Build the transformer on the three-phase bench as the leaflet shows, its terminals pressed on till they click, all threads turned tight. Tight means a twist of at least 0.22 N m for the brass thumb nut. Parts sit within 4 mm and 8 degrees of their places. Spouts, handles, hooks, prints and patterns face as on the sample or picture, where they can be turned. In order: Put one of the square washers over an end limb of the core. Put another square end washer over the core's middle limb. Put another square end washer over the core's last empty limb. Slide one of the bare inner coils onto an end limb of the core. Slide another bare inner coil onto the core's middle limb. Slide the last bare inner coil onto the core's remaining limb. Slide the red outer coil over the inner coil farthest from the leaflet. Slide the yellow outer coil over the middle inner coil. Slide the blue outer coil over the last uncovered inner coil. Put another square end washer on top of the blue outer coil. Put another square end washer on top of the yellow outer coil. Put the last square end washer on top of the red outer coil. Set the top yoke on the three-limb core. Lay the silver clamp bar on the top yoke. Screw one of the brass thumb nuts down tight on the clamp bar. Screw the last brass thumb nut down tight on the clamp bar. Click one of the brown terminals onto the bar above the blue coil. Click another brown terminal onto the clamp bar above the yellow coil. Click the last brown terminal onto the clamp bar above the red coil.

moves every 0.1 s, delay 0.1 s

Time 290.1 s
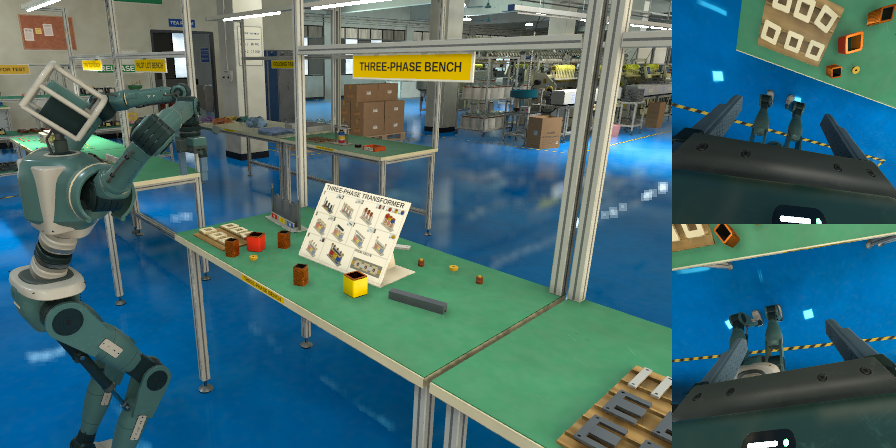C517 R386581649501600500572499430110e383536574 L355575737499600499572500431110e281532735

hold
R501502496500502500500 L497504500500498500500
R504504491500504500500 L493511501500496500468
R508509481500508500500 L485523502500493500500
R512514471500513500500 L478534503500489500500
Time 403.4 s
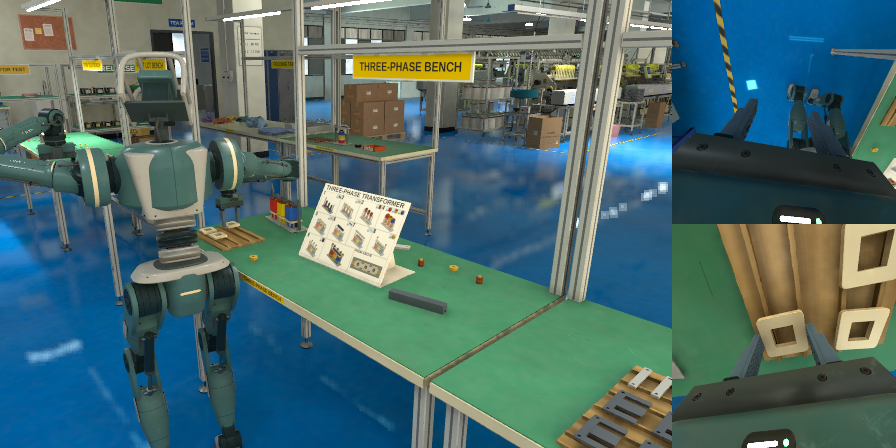C517 R384662784501600500427501432058e451596754 L260592686500600499587500550071e232561620

R541473505500504500500
R547473506500504500500
R550474506499504500500
R551476506499504500500
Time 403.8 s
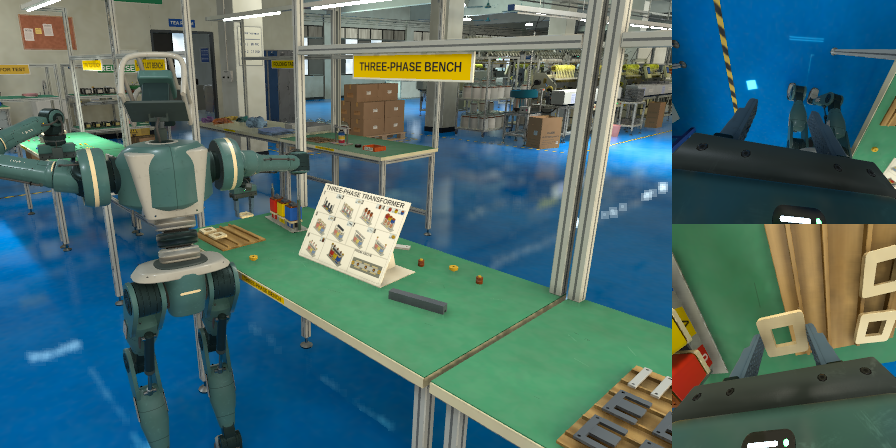C517 R401651786501600501423501436058e462587746 L260592686500600499587500550071e232561620

R551476507500504500500
R550477507500504500500
R551477507500504500500
R552477507500504500500
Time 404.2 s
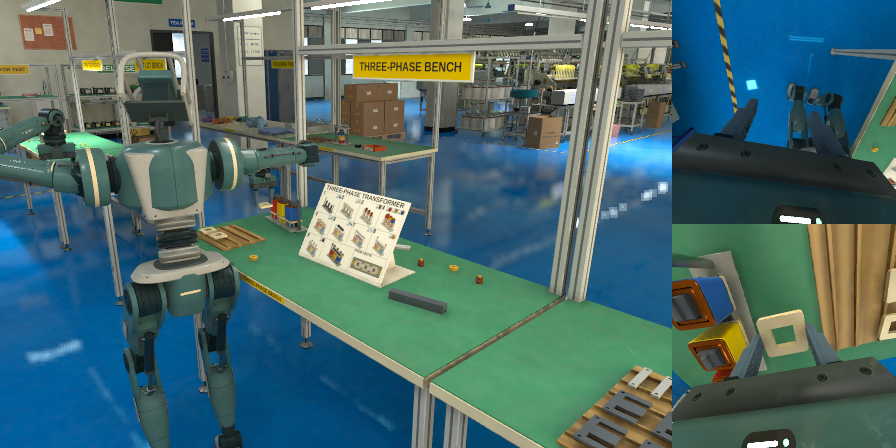C517 R423641789501600500420500440058e471577734 L260592685500600499587500550071e232561620

R552481507500504500500
R552488507500504499500
R546496506500503499500e506494486
R534501504500502500500
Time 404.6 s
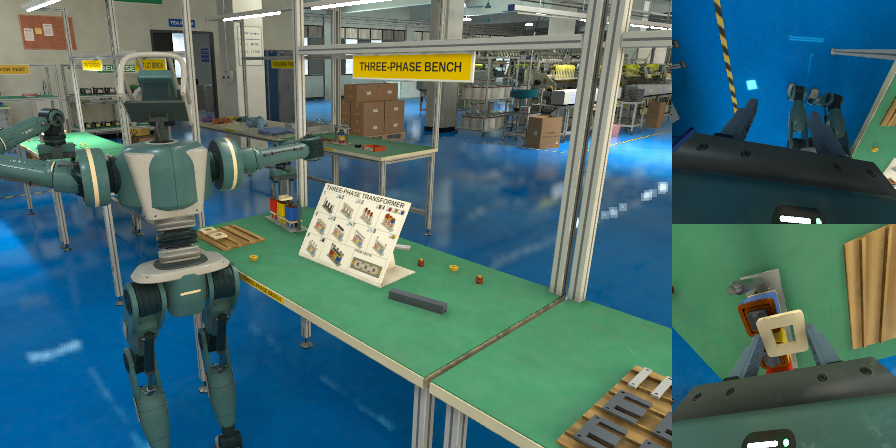C517 R445635791501600500417501445058e476570725 L260592685500600499587500550071e232561620

R520502503500502500500
R509501501
hold
hold
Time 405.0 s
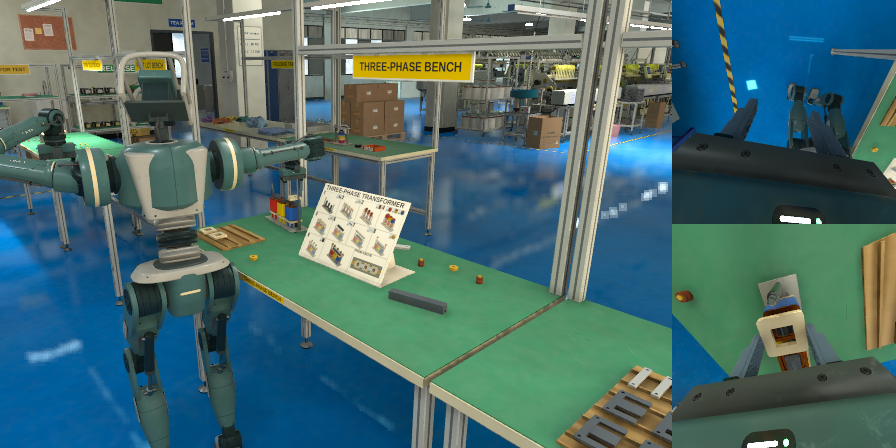C517 R452635792501600499415501447058e477569722 L260592686500600499587500550071e232561620

hold
R499502500
R499504500
R500507500500499499500
R500509500
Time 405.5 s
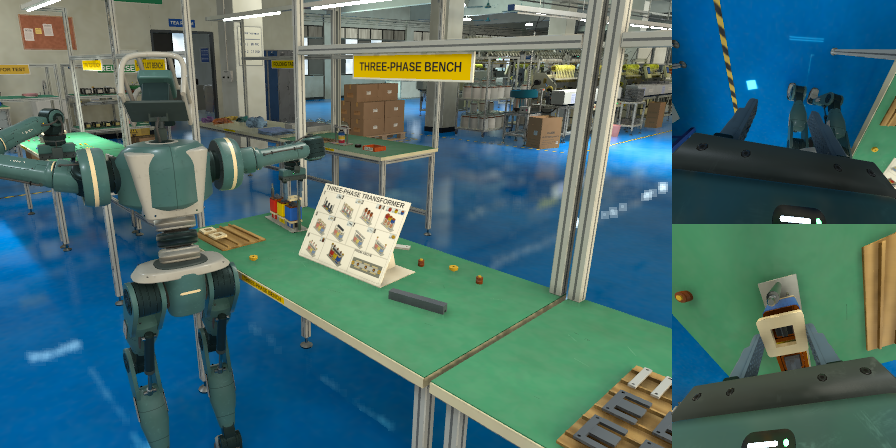C517 R452636792501600500416501446058e477569722 L260592685500600499587500550071e232561620

R500512500500500500500
R500514500
R500512500
R500508500
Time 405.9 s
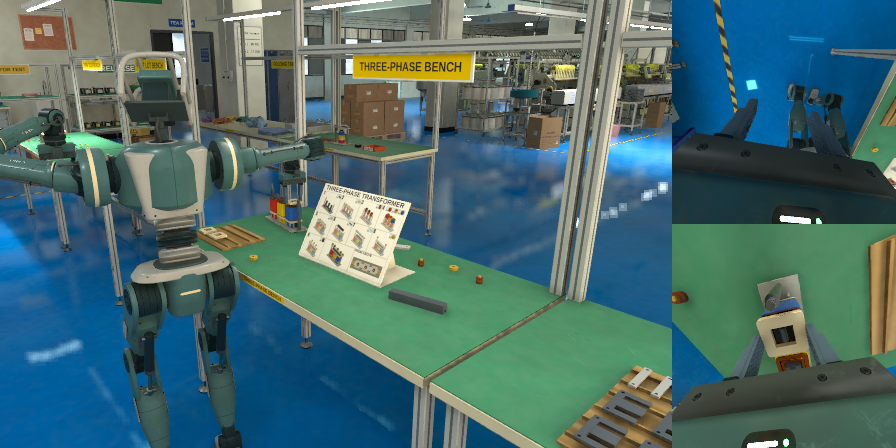C517 R452641792502600500416501446058e477569723 L260592686500600499587500550071e232561620

R500504500
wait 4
R499501500
hold
hold
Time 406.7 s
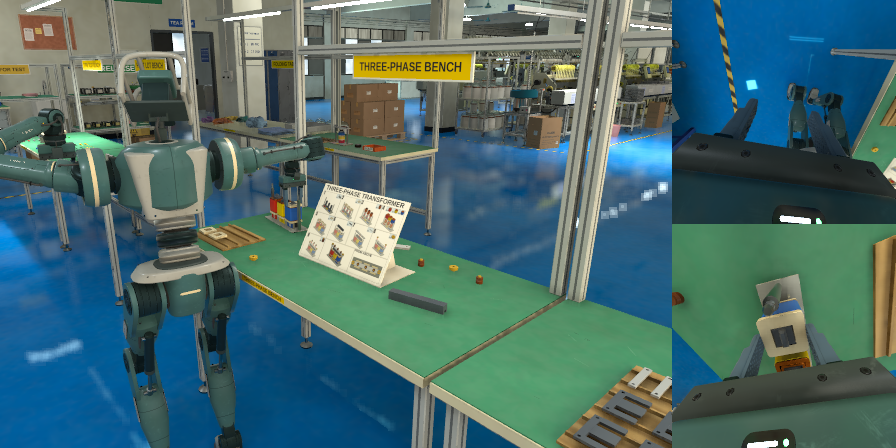C517 R452643792502600500416501446058e477569724 L260592685500600499587500550071e232561620

R500501500500500500513
hold
hold
hold
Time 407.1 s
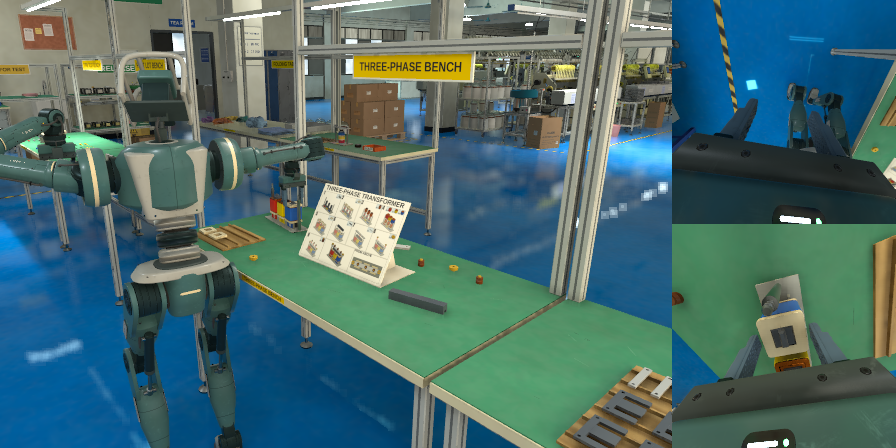C517 R452643792502600500416501446071e476569724 L260592686500600499587500550071e232561620

R499496500
R496489499
R486483497
R472482493
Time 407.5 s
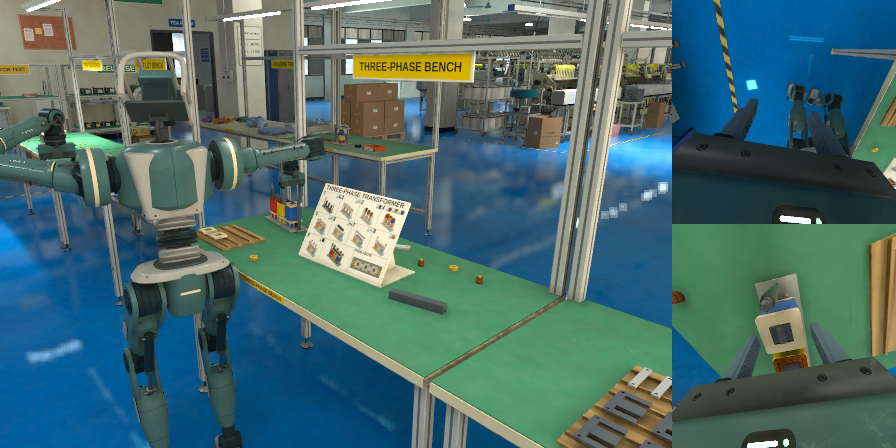C517 R451640792502600500416501446071e477569724 L260592686500600499587500550071e232561620

R459488490500499500507
R451498487
R448507486
R447512486
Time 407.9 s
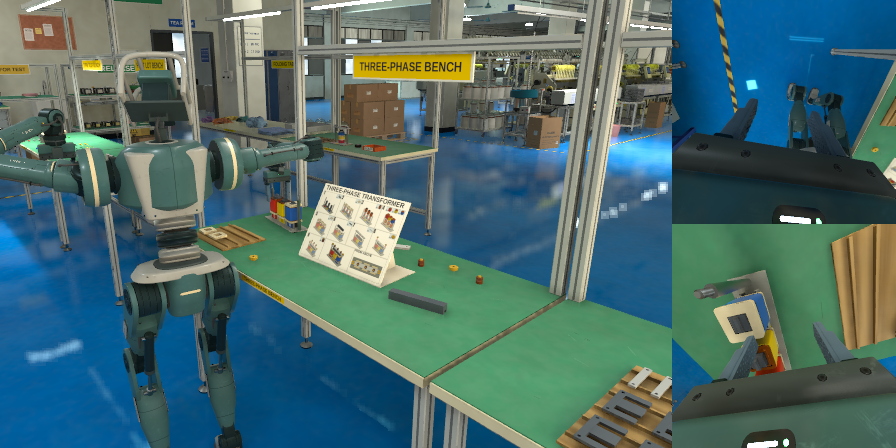C517 R433637788502600500416502445078e476570726 L260592685500600499587500550071e232561620

R447514487500499500500
R447515487
R447516487
R447515487500499501500
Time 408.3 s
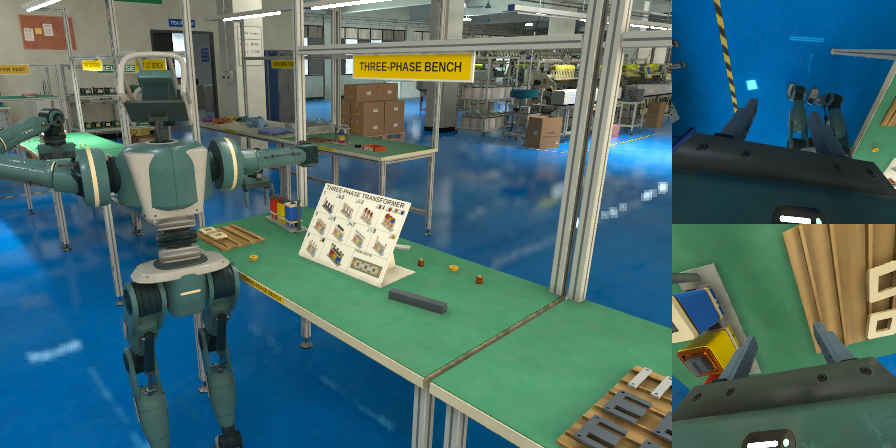C517 R411643782502600501417502445078e471577736 L260592685500600499587500550071e232561620

R448515487e475522528
R447516486
R448517487500499500500
R449520487
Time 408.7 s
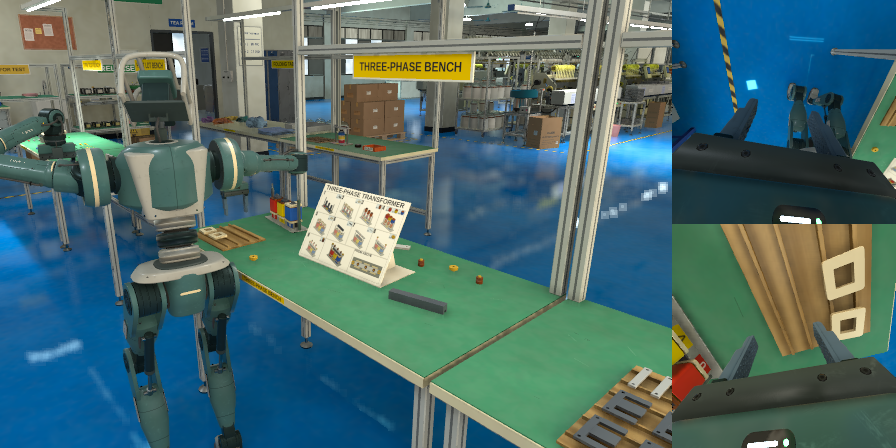C517 R388649777501600501417501444078e460587748 L260592685500600499587500550071e232561620

R451522488
R451523488
R458521489500499500500
R469515492
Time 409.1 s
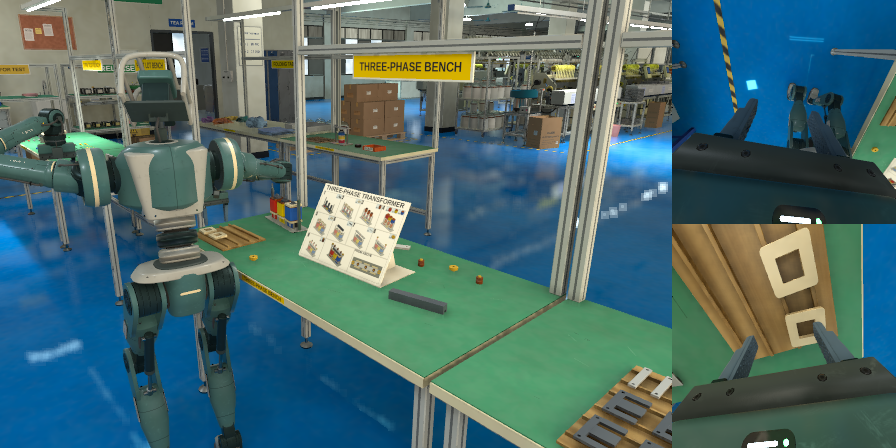C517 R367658772501600500417501444078e443599758 L260592686500600499587500550071e232561620

R482509495
hold
hold
hold
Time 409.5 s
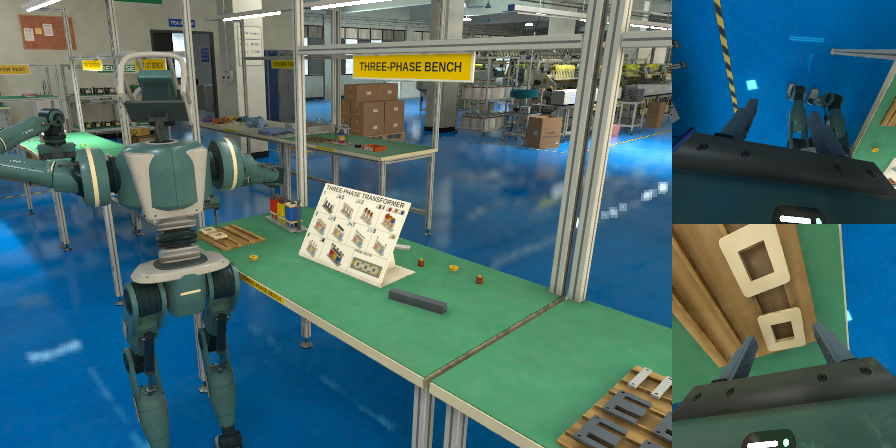C517 R361662770501600500418501443078e435603760 L260592686500600499587500550071e232561620

hold
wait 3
R500497501e501495501 L500498500
R500491501e501488501 L500491500e500491500
R500483500e501481500 L500482500e500483500
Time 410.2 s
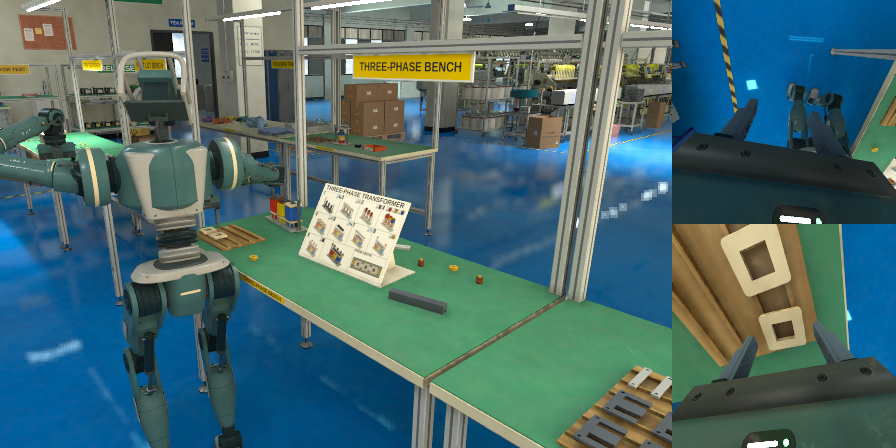C517 R361661770501600501418501443078e435603760 L260592685500600499587500550071e232560620

R500478499e500478500 L500478500e500478500
R500479500e500478500 L500479500e500478500
R500485500e500484500 L500485500e500483500
R500493500 L500493500
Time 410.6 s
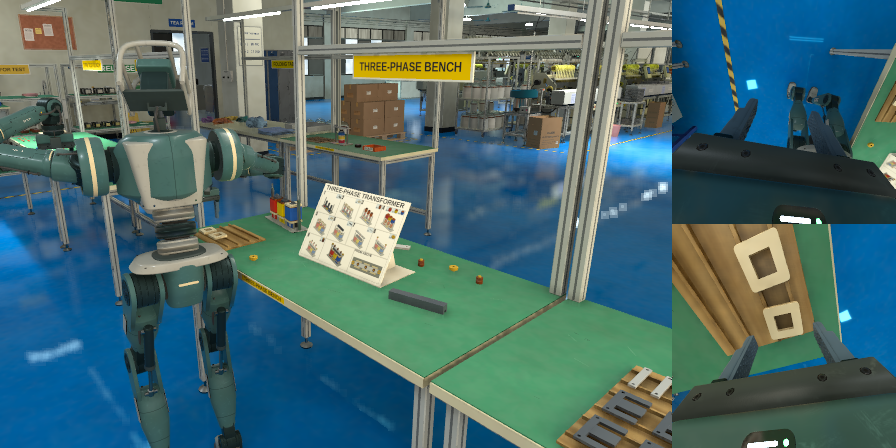C517 R361652770501600500418501443078e435594760 L260583686500600499587500550071e232552620

hold
R500499500 L500499500
R500497500 L500497500
R500496500e500496500 L500496500e500496500
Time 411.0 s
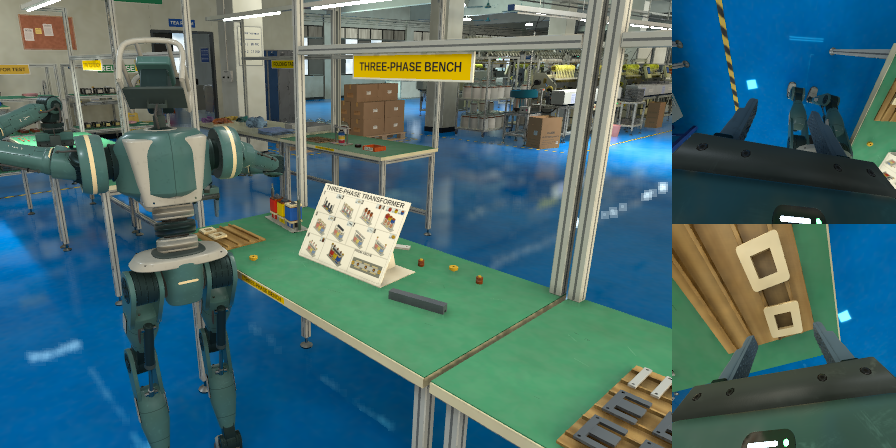C517 R361651770501600500418501443078e435592760 L260582685500600499587500550071e232550620

R500496500e500495500 L500496500e500495500
R500496500e500495500 L500496500e500495500
R500497500e500496500 L500496500e500496500
R500495500e500495500 L500495500e500495500
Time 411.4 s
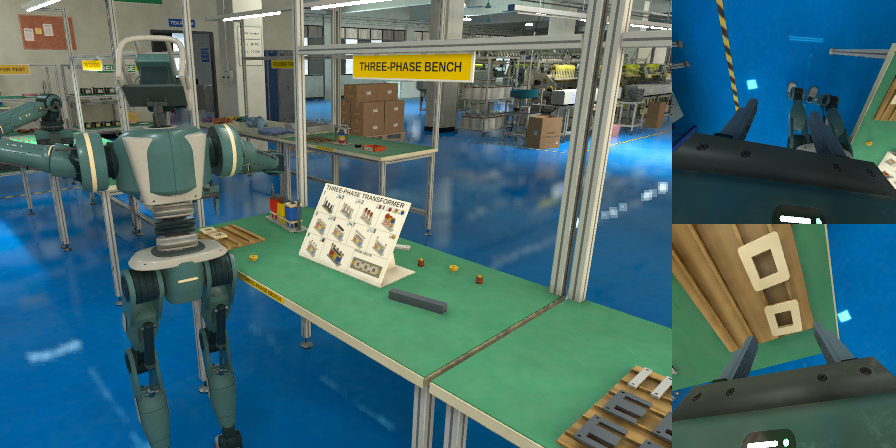C517 R361649770501600500418501443078e435591760 L260580685500600499587500550071e232549620

R500495500e500495500 L500495500e500495500
R500495500e500495500 L500496500e500495500
R500496500e500495500 L500496500e500495500
R500496500 L500496500
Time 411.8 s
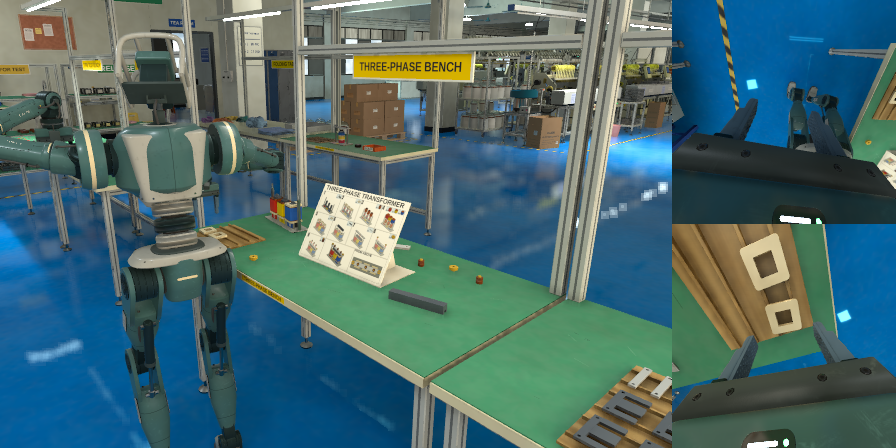C517 R361647770501600500418501443078e435588760 L260578685500600499587500550071e232547620

R500497500 L500496500
R500497500e500497500 L500497500e500497500
R500497500 L500497500
hold
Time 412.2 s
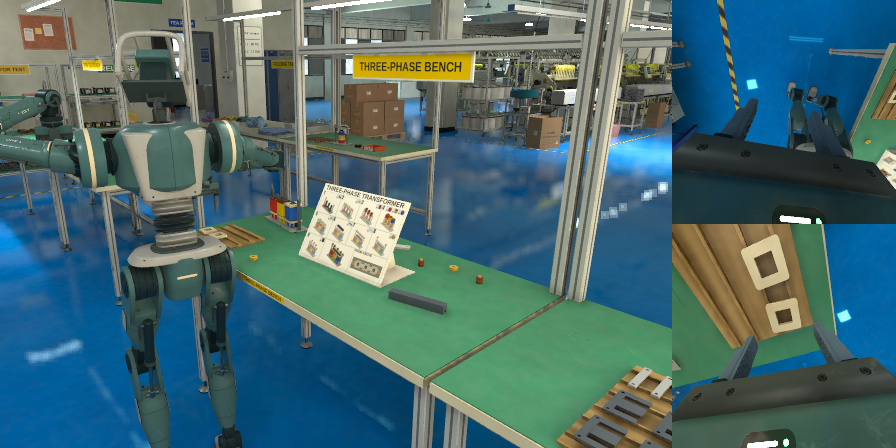C517 R361646770501600500418501443078e435587760 L260577686500600499587500550071e232545620

L500500500
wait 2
R500507500
R500515500
R500526499
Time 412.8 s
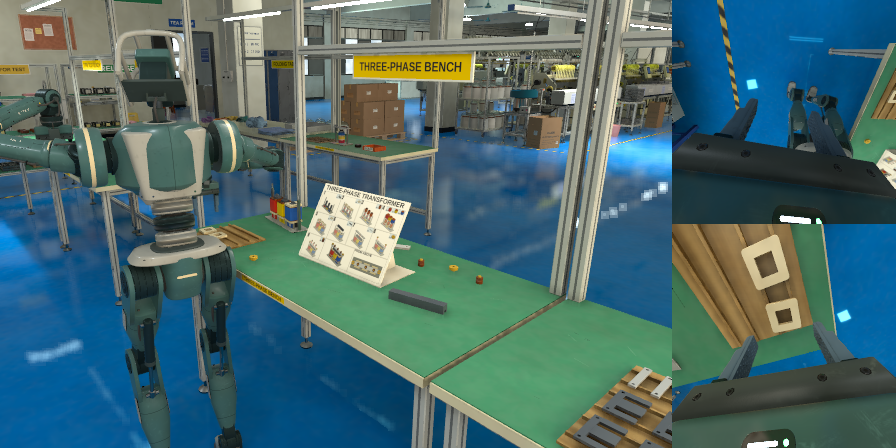C517 R361647770501600500418501443078e435587760 L260577685500600499587500550071e232545620

R500533500
R500534500
R500529501
R500520500
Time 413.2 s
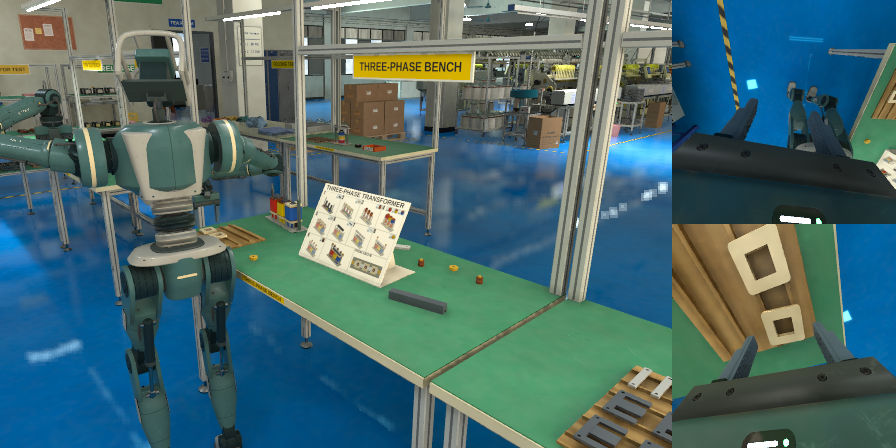C517 R361659770501600500418501443078e434592759 L260577686500600499587500550071e232545620

R500512500
R500505500
hold
hold
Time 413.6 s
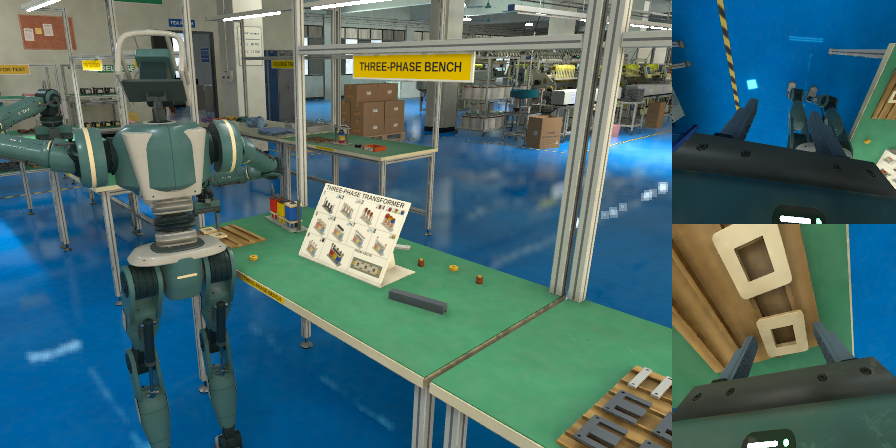C517 R361665770501600500418501443078e433594758 L260577685500600499587500550071e232545620

R500500500501500500475
hold
R500500500500500500500
hold
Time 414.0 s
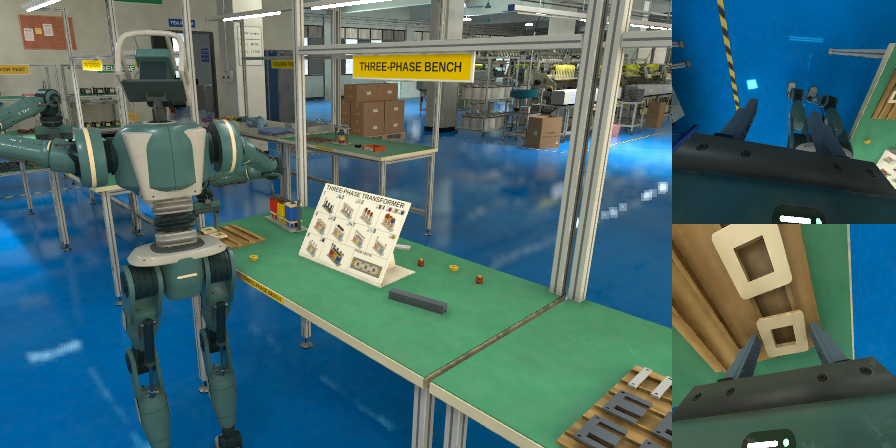C517 R361665770501600501418501443064e434594758 L260577685500600499587500550071e232545620

hold
hold
R501496501500500500494
R504490502
R513483506
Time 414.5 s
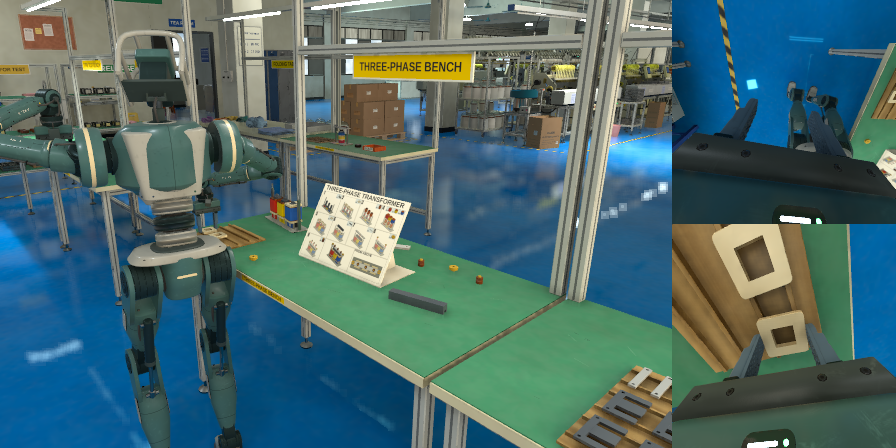C517 R361665770501600501418501443058e434594758 L260577686500600499587500550071e232545620

R525477512
R534474516500501500500
R540474519
R543477521499501500500
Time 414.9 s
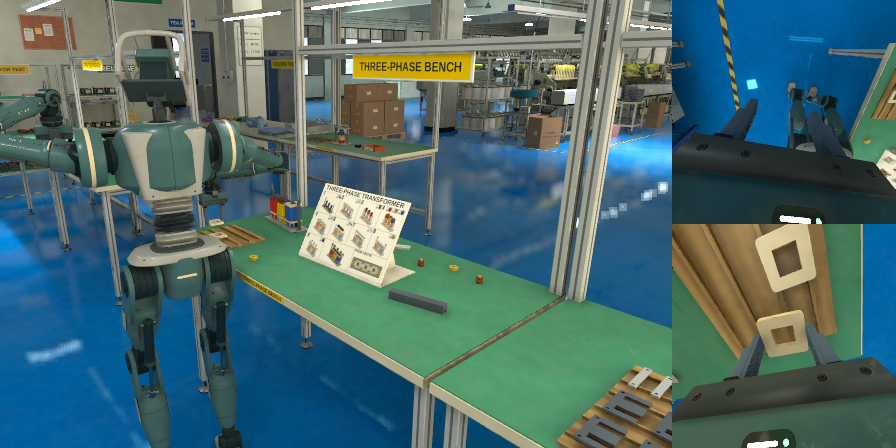C517 R370656774501600501418501443058e442587757 L260577686500600499587500550071e232545620

R545479522
R545482522
R546485522500501500500
R547486523
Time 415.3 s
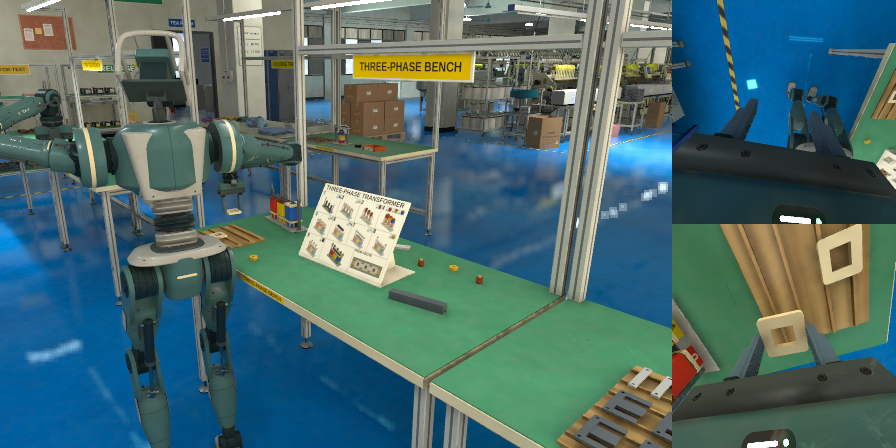C517 R389647783501600500417501444058e455578751 L260577686500600499587500550071e232545620

R547486523
R546486523
R547486523501501500500
R547486523
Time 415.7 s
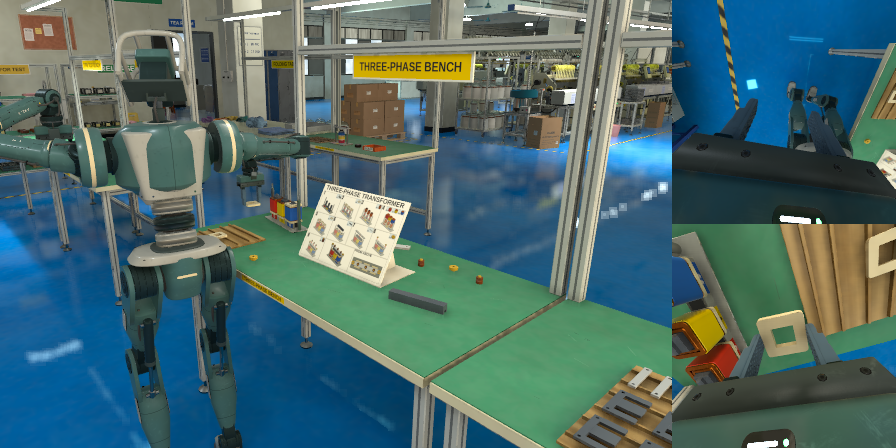C517 R409641793501600500417501445058e464570744 L260577685500600499587500550071e232545620

R547486523500501499500
R546488523500501499500
R545492523
R539496520
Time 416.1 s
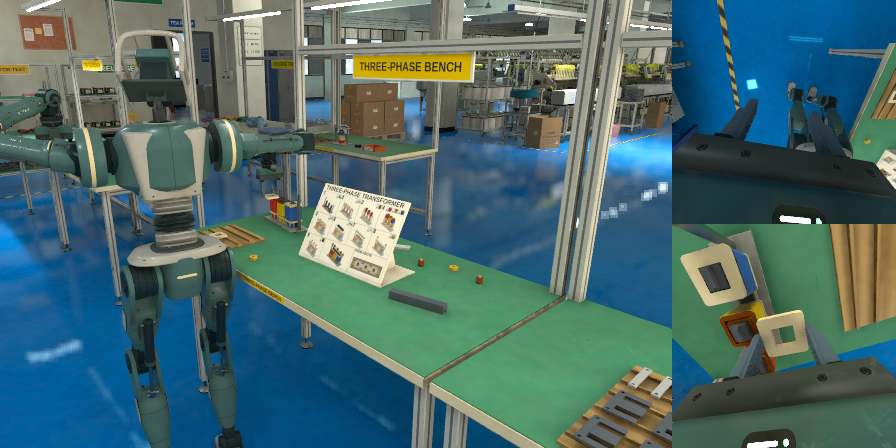C517 R429636802501600500416501446058e468566740 L260577685500600499587500550071e232545620

R529500514
R516502508
R507501504
hold
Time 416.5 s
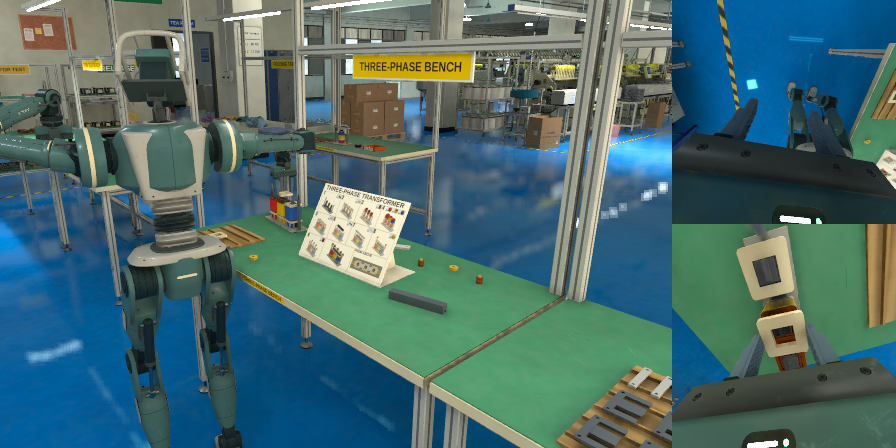C517 R441635808502600500416501446058e468566739 L260577686500600499587500550071e232545620

hold
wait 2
R499502500
R499504499
R499507499
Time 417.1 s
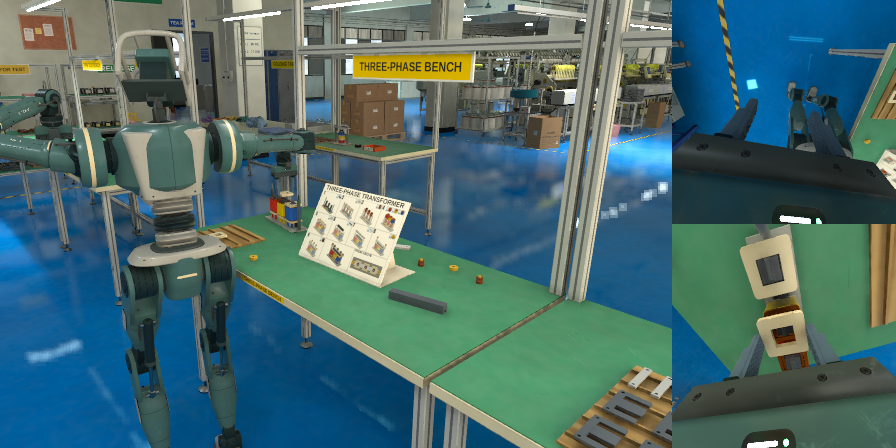C517 R442635809502600500416502446058e468566740 L260577685500600499587500550071e232545620

R500509500
R500512500
R500514500
R500512500500501500500
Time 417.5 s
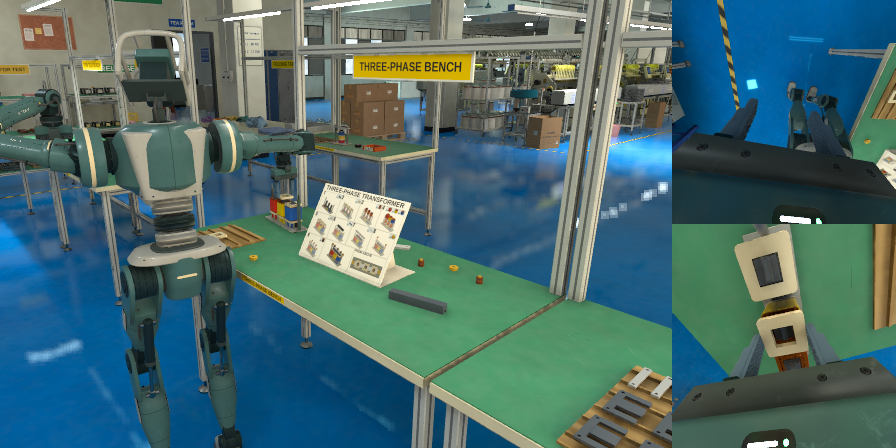C517 R441639808502600500416502446058e467567740 L260577685500600499587500550071e232545620

R500508500
R500504500
hold
hold
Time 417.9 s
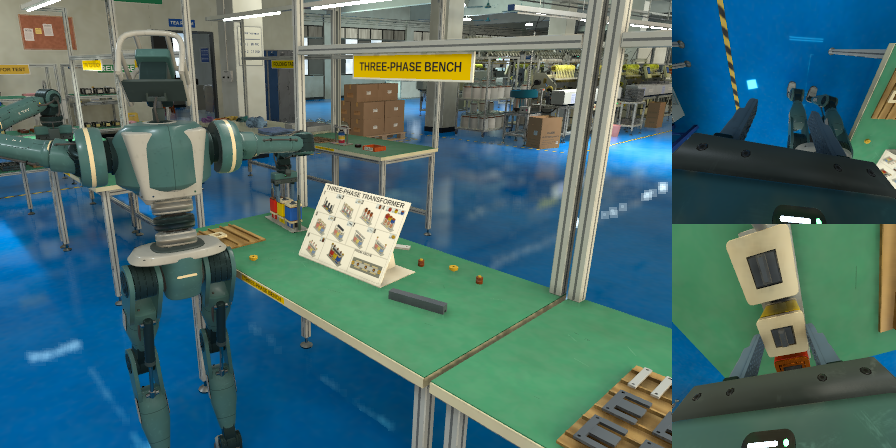C517 R441643808502600500415502447058e467568741 L260577686500600499587500550071e232545620

R500500500500500500513
hold
hold
hold
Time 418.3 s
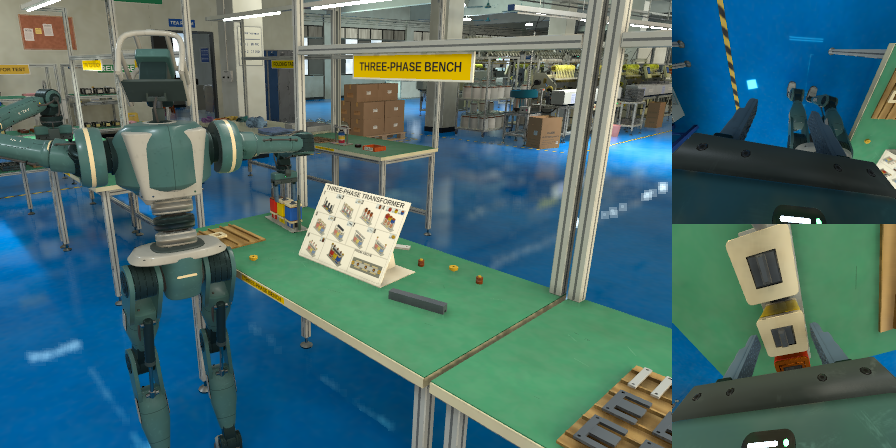C517 R441643808502600500415502447071e467568741 L260577685500600499587500550071e232545620

R500499500
R498493498
R495486496500499501500
R487482488
R477483480500499500507
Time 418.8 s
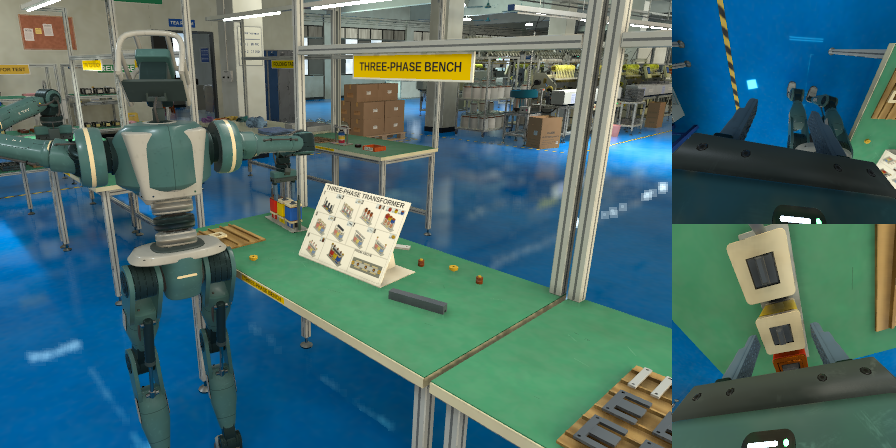C517 R440640808501600500416501446071e467567740 L260577686500600499587500550071e232545620

R468491473500498500500
R463501469499497500500
R461510466499497500500
R461514466
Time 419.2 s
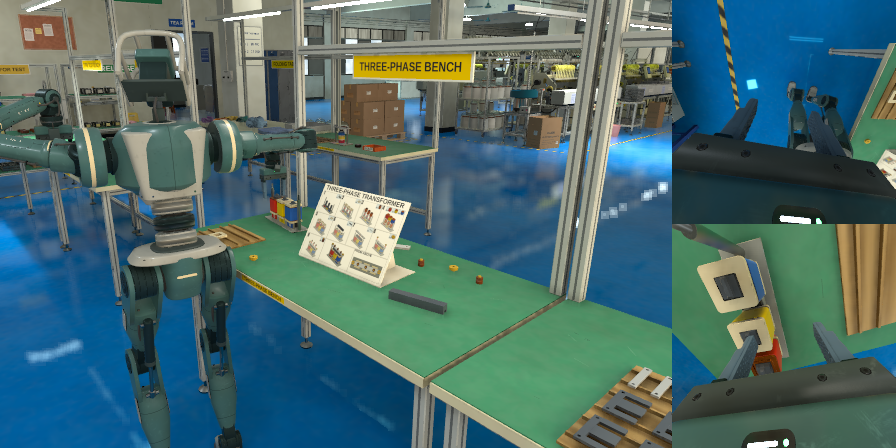C517 R428636798501600500417501444078e470564737 L260577685500600499587500550071e232545620

R462516467500498500500
R461516467500497500500
R462516467
R462516467499498501500e489510513
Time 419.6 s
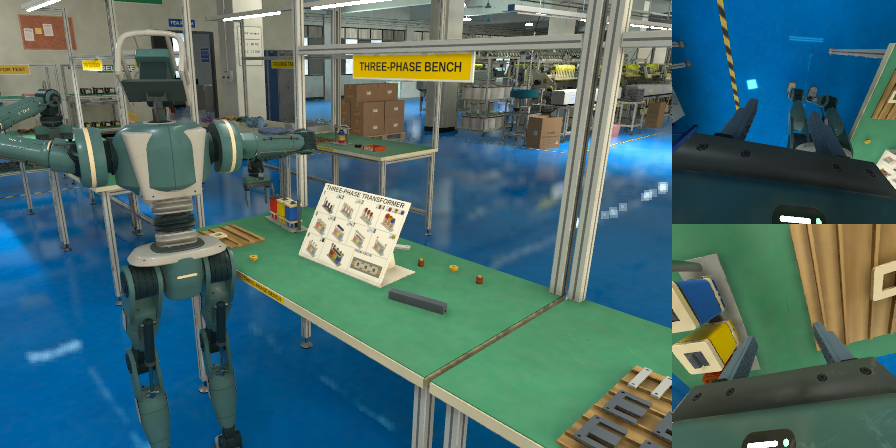C517 R412642784501600501419502441078e468566739 L260577685500600499587500550071e232545620

R462517467499497501500e486514514
R461516469500497500500e483519516
R462518467500497500500
R462517468
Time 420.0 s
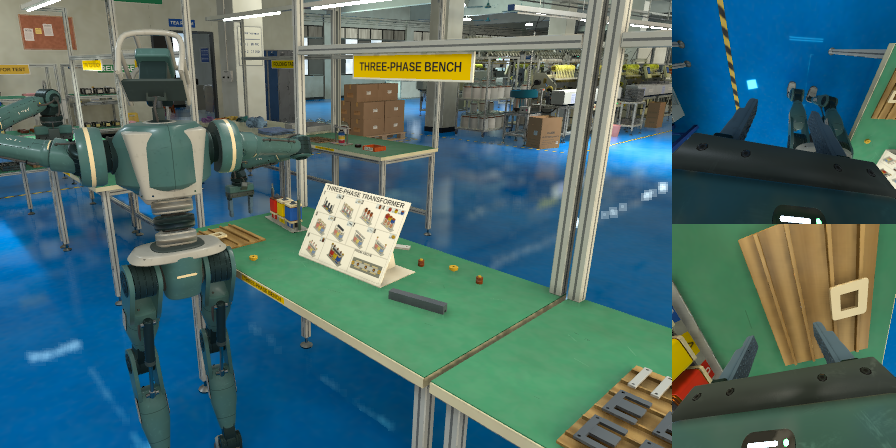C517 R396649770501600500421501438078e463573744 L260577685500600499587500550071e232545620

R464517468500498500500
R465517471500498500500
R473513477500498500500
R482509484
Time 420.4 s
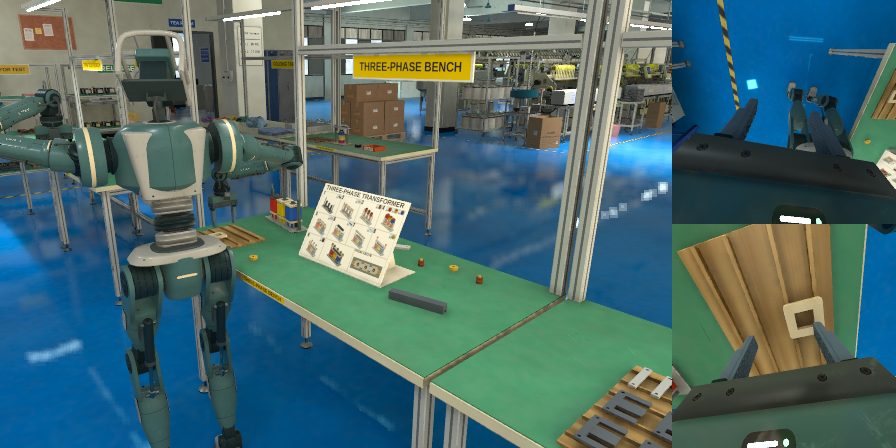C517 R380656757500600501423501436078e453584751 L260577685500600499587500550071e232545620

R491504493500499500500
hold
R500500500
hold
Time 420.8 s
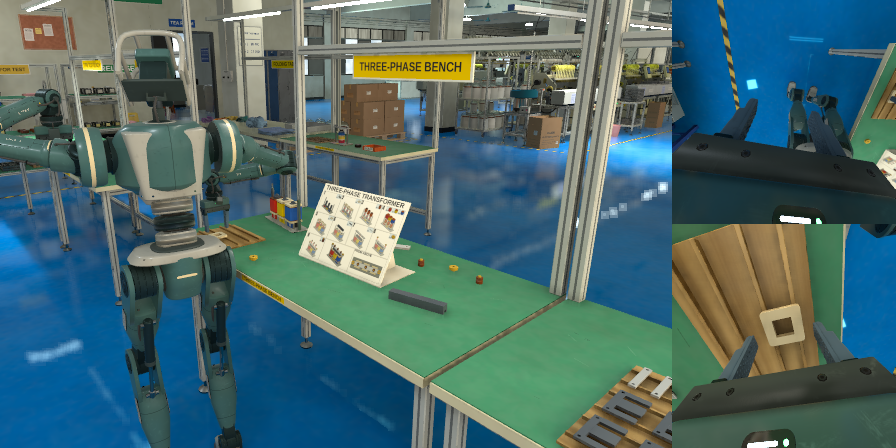C517 R375659753501600501424501435078e448588752 L260577686500600499587500550071e232545620

R501501500
R501508500
R501515500
R500516500
R500513500
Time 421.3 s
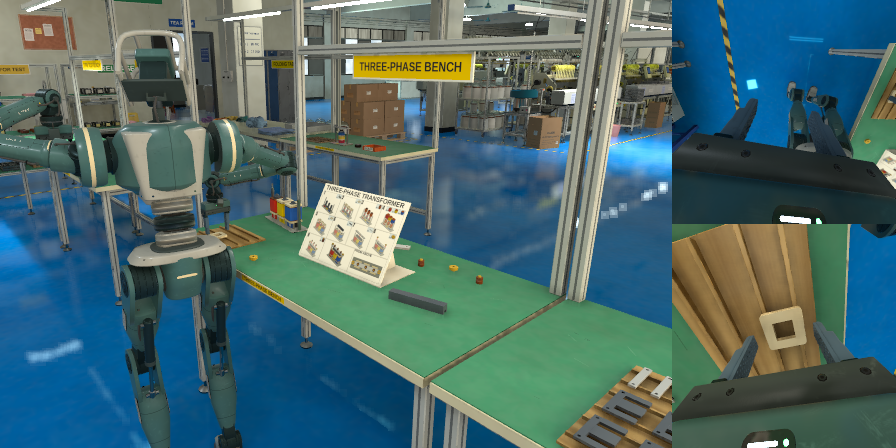C517 R375662753501600501424501435078e448589752 L260577685500600499587500550071e232545620

R500507500
hold
hold
R500500500500500501476
